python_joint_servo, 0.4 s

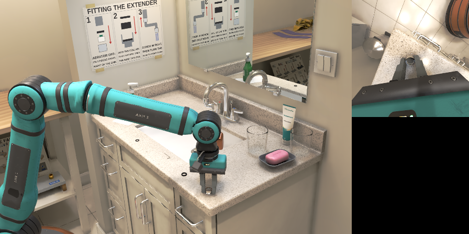R joints -3 14 91 0 75 -85, 795 40 17, 0 0 -100, -100 4 0, 24. Base. Camera 927 -971 733, -20 89 -41, 98 19 -6
arm.servo_j([-0.055, 0.251, 1.585, -0.003, 1.303, -1.478])
arm.gripper.move(0.024)
base.move(0.000, 0.000, 0.000)

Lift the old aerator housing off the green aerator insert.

arm.servo_j([-0.054, 0.249, 1.577, -0.003, 1.313, -1.479])
arm.gripper.move(0.021)
